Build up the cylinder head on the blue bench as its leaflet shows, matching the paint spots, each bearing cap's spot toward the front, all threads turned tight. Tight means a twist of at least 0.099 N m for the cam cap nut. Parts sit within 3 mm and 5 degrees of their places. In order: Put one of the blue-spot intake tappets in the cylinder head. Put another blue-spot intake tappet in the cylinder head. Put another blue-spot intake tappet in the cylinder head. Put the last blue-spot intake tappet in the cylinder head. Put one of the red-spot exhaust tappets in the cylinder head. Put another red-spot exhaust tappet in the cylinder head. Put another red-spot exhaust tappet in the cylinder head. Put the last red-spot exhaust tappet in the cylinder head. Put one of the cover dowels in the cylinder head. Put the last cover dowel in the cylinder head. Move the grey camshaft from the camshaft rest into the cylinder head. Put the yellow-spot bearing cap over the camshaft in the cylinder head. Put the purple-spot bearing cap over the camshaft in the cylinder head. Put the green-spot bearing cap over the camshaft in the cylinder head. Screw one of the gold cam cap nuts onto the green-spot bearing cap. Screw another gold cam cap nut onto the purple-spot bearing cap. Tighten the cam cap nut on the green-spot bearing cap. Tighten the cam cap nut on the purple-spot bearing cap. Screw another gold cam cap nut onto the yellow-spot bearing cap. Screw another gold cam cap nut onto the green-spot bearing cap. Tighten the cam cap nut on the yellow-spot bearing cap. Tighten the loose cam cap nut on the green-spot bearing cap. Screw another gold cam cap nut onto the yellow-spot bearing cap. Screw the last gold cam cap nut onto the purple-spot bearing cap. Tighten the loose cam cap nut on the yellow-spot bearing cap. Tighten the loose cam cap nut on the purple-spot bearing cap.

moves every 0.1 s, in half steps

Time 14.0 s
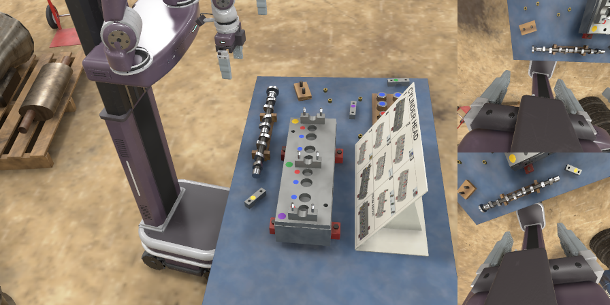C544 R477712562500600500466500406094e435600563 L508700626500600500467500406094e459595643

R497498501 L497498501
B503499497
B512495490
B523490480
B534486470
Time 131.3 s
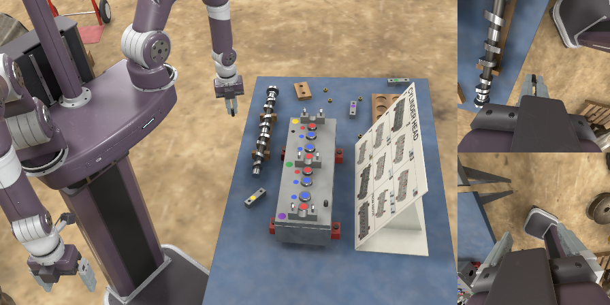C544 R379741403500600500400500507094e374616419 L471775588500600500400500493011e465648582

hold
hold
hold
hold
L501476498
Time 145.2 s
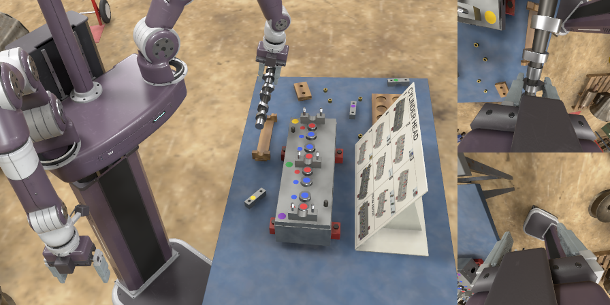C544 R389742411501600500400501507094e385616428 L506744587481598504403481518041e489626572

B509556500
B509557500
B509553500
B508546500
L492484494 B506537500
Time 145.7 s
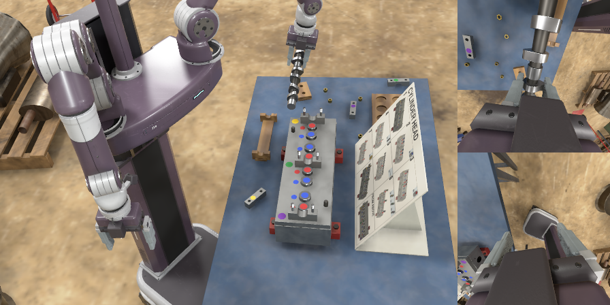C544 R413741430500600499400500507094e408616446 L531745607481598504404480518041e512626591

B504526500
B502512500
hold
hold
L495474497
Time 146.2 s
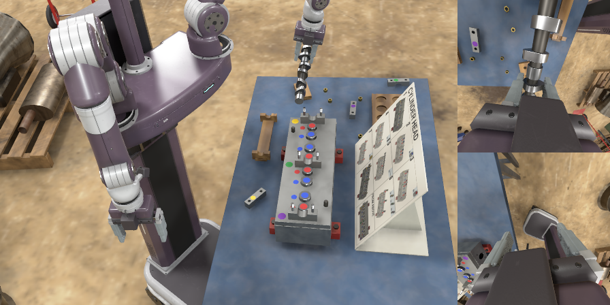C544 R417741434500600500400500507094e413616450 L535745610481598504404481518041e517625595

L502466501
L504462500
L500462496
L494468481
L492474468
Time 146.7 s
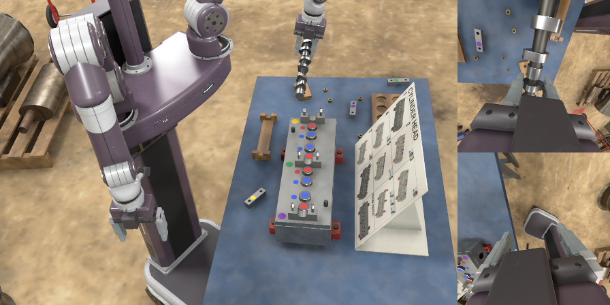C544 R418741435500600499400500507094e413616450 L535738609481598504404481518041e514620592

L489482456
L491486445
L491490436
L492490430
L488490428
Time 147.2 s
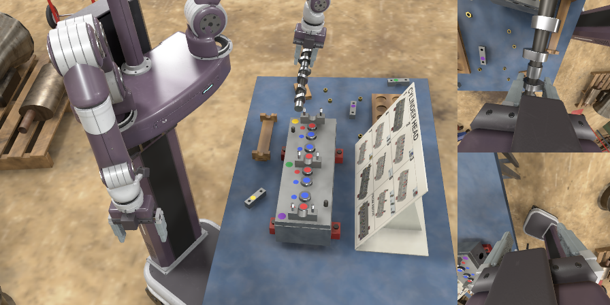C544 R418741434500600500400500507094e413616450 L534738593481598504403481517040e515618583

L488490428
L488492428
L490492429
L488494428
L488494428
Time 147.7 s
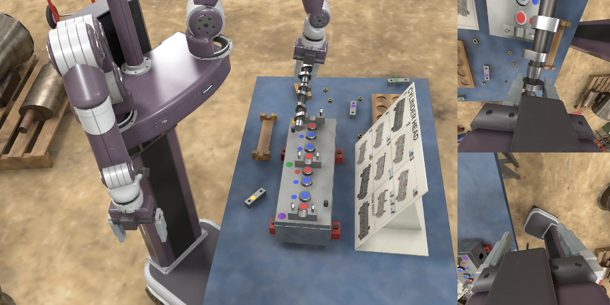C544 R418741434500600500400500507094e413616451 L532739573481598504403481517040e515618570

L490494429
L490494429
L490494429
L490494429
L490496429
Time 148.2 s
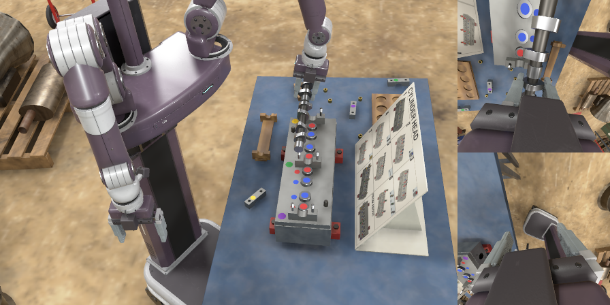C544 R418741434500600500400500507094e413616451 L530740555481598504403480517040e515619557

L492496430
L492496430
L492496430
L490496429
L490498429
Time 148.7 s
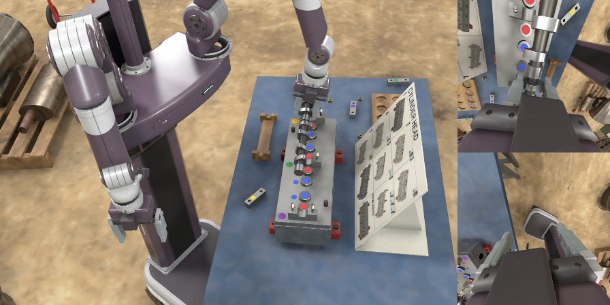C544 R418741434500600500400500507094e413616451 L527743533481598504403480517040e513622544

L492498430
L493498433
L495498441
L494498452
L495502466
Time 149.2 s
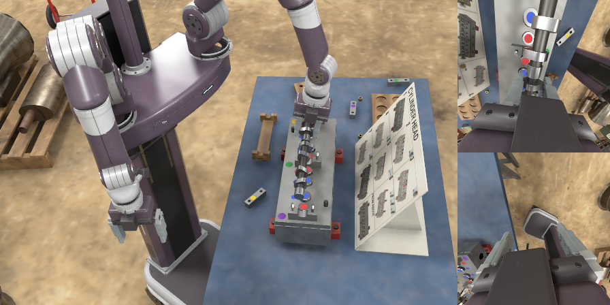C544 R418741434500600500400500507094e413616451 L526746516481598504404480518040e511626533

L497508480
L498510490
L499508497
L500500500
hold
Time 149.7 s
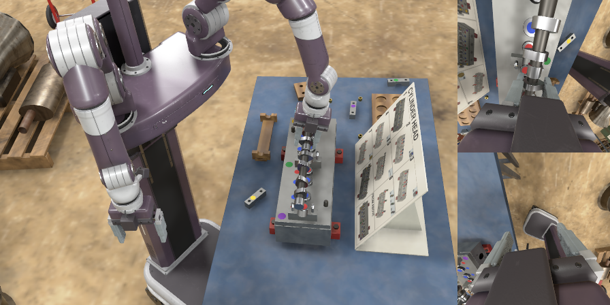C544 R418741434500600500400500507094e413616451 L525751513481598504404480518040e513631530

L499488502
hold
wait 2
L501488503
L503488504
hold
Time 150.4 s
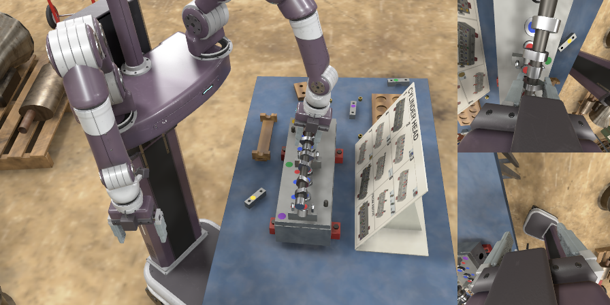C544 R418741434500600500400500507094e413616451 L526751513481598504404480518040e513631530

hold
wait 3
L499490502499500497500
L501494503497500494500
L501498503495500493500
L499498502495500493500
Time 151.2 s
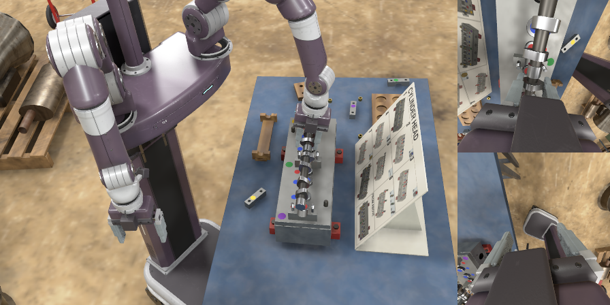C544 R418741434500600500400500507094e413616451 L526753513485599501403485518040e513631530

L498498504497500494500
L501498503497498494500
L501498503495498493500
L499498502496500491500
L499498502498500492500
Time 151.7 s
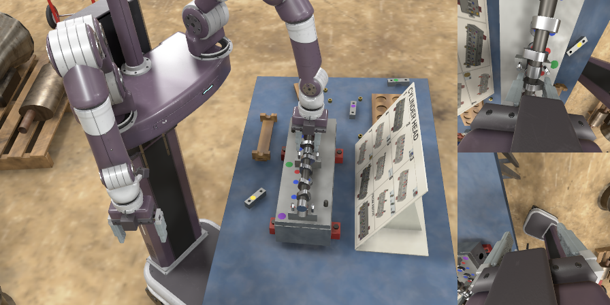C544 R418741434500600500400500507094e413616451 L527756513492600498402493518040e512632530

L499498502497500494500
L499498502
L499498502
L498498504
L499498502
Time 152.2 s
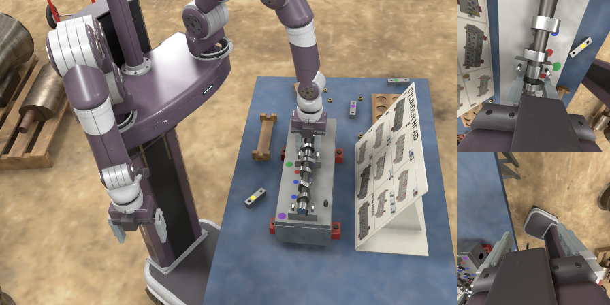C544 R418741434500600500400500507094e413616451 L527759514494600497402495518040e513634530

L497498501
L496498503
L496498503
L499498502
L499500502
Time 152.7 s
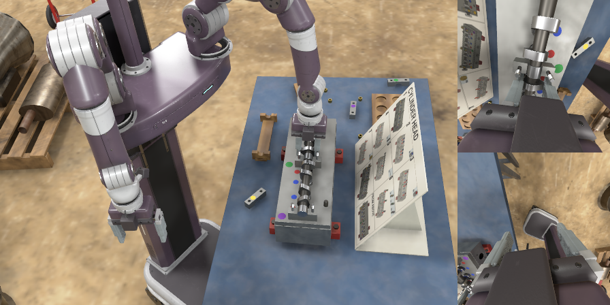C544 R418741434500600500400500507094e413616451 L527762514494600497402495518040e514637529

L496498503
L496496503
hold
hold
L499488502
hold
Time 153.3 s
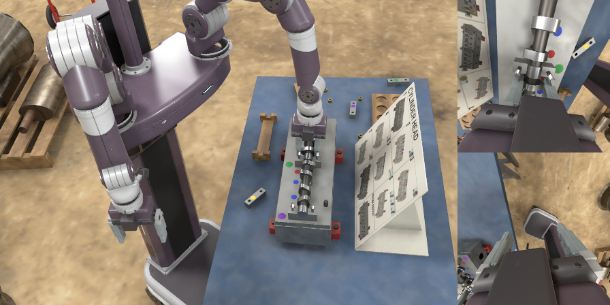C544 R418742434500600500400500507094e413616451 L527762514494600497402495518040e514637529

hold
hold
L497498501499500497515
hold
hold
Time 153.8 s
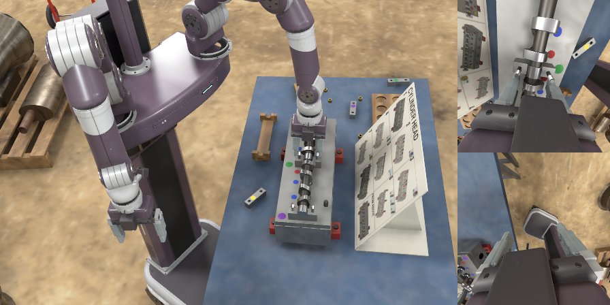C544 R417741434500600500400500507094e413616451 L527762513495600496402496518055e514637529

hold
L501498503
L500480504501500503500
L497456505
L495438504
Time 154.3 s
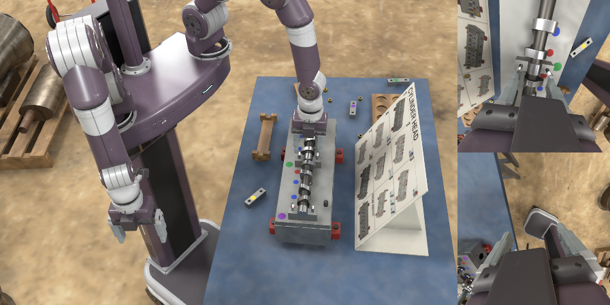C544 R418742434500600500400500507094e413616450 L527757514494600497402495518055e513633530

L493432505500500500536
L476452507500494500500
L452480513503484499500
L428504512503464499500
L408522508503444499500
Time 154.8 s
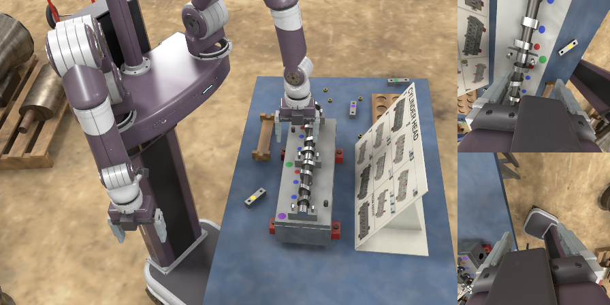C544 R417741434500600500400500507094e413616450 L517748515496600497400496503091e504623531

L405540499503434499500
L414554488503430499500
L424564478503434499500
L430572470503442499500
L443582467502456501500
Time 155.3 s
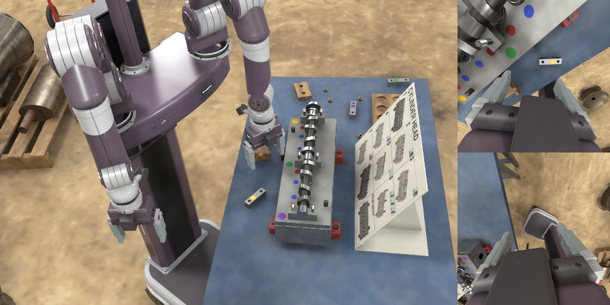C544 R417741434500600500400500507094e413616450 L494764511500600500417500445091e490637520

L457590470499470502500
L467586473499482502500
L473574474500490500500
L481556481
L489536487
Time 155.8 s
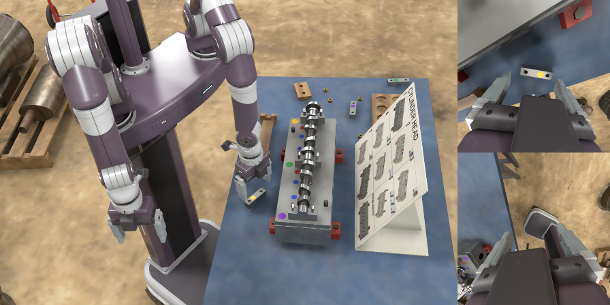C544 R417742434500600500400500507094e413616451 L486786504500600502427501431091e483659511

L494518494
hold
L499500502
hold
hold
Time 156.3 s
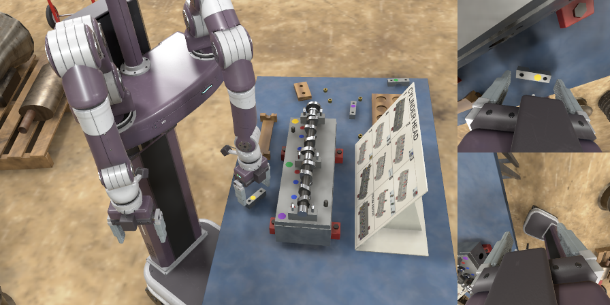C544 R417741434500600500400500507094e413616450 L485788503500600501427500432091e482661511

L502506501
L504516500500498500500
L503522499
L502524501
L501518503
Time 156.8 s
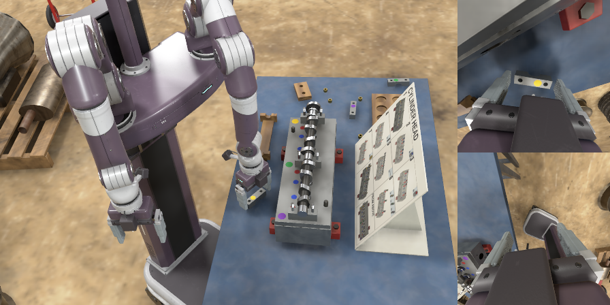C544 R417741434500600500400500507094e413616450 L485793502500600501428500431091e483666510

L498512504
L499504502
hold
L501498503499500502473
hold
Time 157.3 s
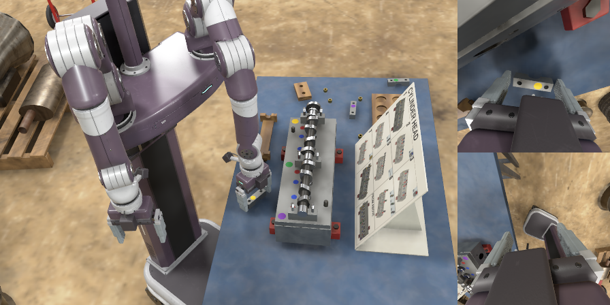C544 R417741434500600500400500507094e413616450 L485795502499600501428500431086e483668511

L499500502498500499500
hold
hold
hold
hold
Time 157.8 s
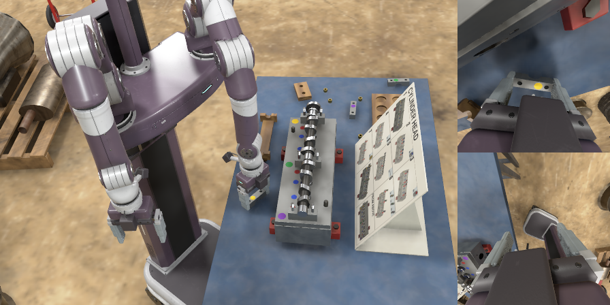C544 R417741434500600500400500507094e413616450 L485795502499600500428500431075e483668511

L500476504
L503450506
L515428519500502500500
L526414532502504501500
L534412538502510501500
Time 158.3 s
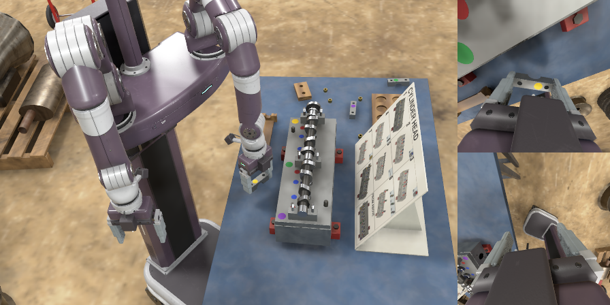C544 R417741434500600500400500507094e413616450 L489777506499600499426499433075e485653516

L538414543503516499500
L540420548501520498500
L544430553501526498500
L554440560503534499500
L560448566503540499500
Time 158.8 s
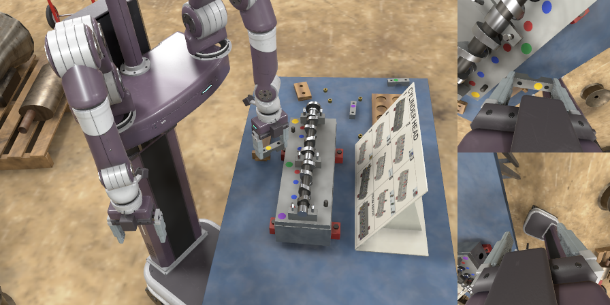C544 R417741434500600500400500507094e413616450 L503758520499600499411499454075e495632527

L563454570501546498500
L564458570501548498500
L564462572501548498500
L565468573502546496500
L566478576502544496500
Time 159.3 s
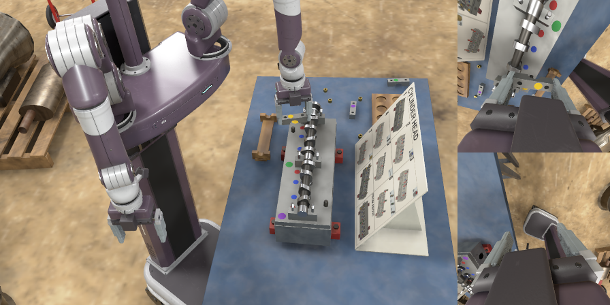C544 R417741434500600500400500507094e413616450 L522746539500600499400500497075e509621544

L564490575503540499500
L558498569503530499500
L551500561501520498500
L537504542501510498500
L523508526501504498500
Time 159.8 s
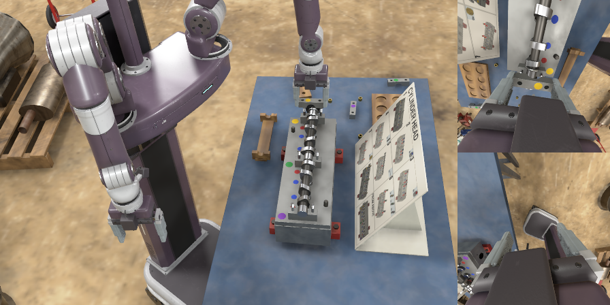C544 R418741434500600500400500507094e413616450 L535747554499600500402500518075e518621557

L511506513
hold
hold
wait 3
L497498501
L497500501
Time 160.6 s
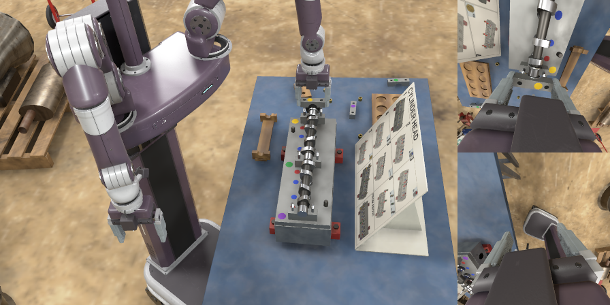C544 R418741434500600500400500507094e413616450 L536748554500600500402500518075e519622558

hold
L497498501
hold
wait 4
L499500502
L499504502
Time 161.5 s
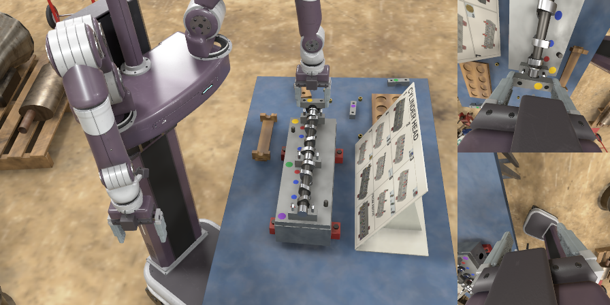C544 R418741434500600500400500507094e413616450 L536748554500600500402500518075e519623558

L499508502500498500500
L499510502
L497510501
L497508501
L496508503
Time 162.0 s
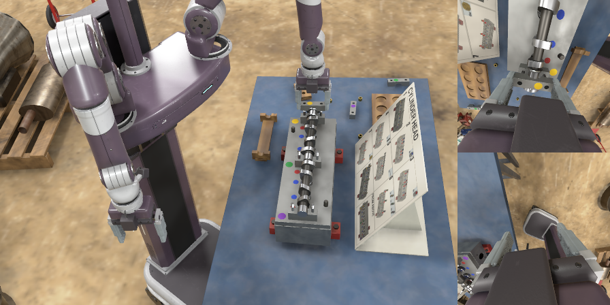C544 R418741434500600500400500507094e413616450 L536751554500600500402500517075e521625558

L496508503
L499510502
L499510502
L499508502
L499508502
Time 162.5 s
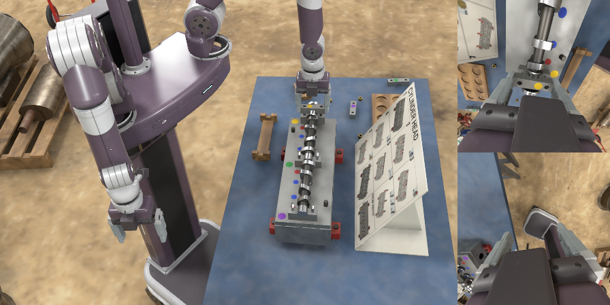C544 R418741434500600500400500507094e413616450 L536754555500600500402500517075e523628558

L497510501
L497510501
L499508502
L499508502
L497506501
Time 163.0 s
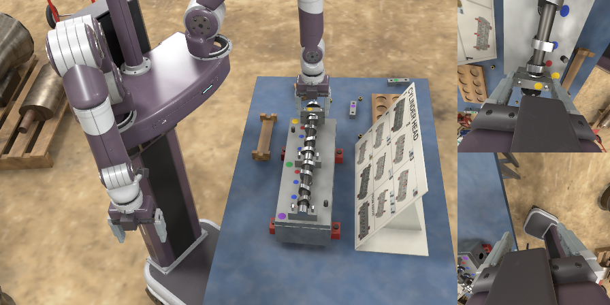C544 R418741434500600500400500507094e413616451 L536757555500600500402500518075e524631557

hold
hold
L499500502500500500513
hold
hold
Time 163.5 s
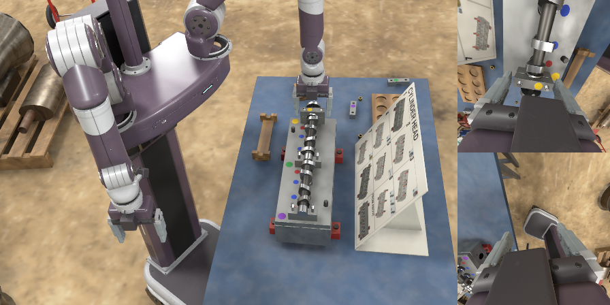C544 R418741434500600500400500507094e413616450 L536758555500600500402500517088e524631557

hold
L497490501
L497472501
L503458504500500500503
L510456515500496500500
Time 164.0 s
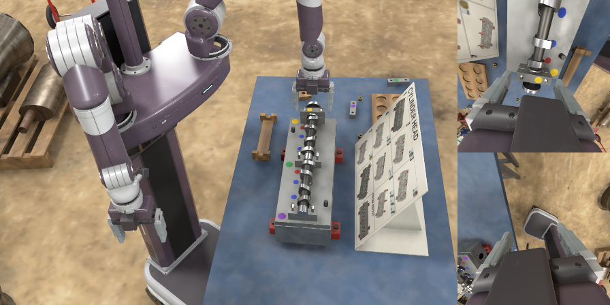C544 R417741434500600500400500507094e413616451 L537751555500600500401500517091e522627558

L524466527500486500500
L544484546500466500500
L557500560500446500500
L556506561500434500500
L553508558500432500500
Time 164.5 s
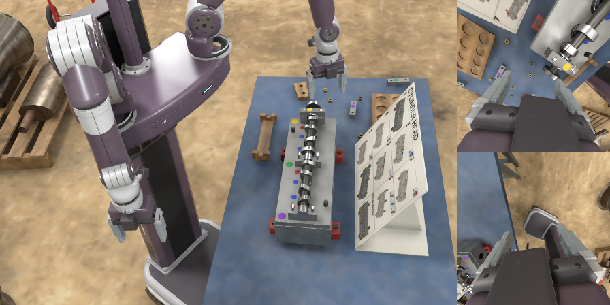C544 R418741434500600500400500507094e413616450 L550749568500600499404499473091e524626568

L547518552502432501500
L544532549503432499500
L544552549501432498500
L544568549501432498500
L546574549501436498500
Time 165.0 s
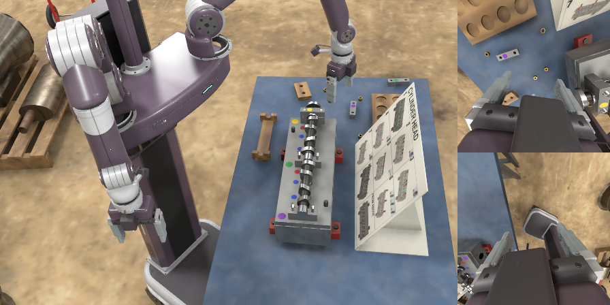C544 R418741434500600500400500507094e413616450 L563763582499600499439499421091e532640578

L546576549501440498500
L546574549501446498500
L543572548504456497500
L536564539504470497500
L529554531501484498500
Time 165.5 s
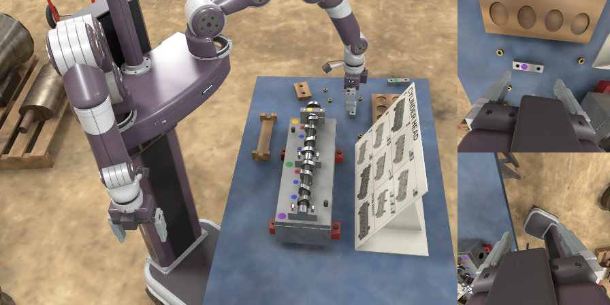C544 R418741434500600500400500507094e413616451 L574782594499600500475499403091e538664586

L518540521499494497500
L510528512
hold
hold
L498498499
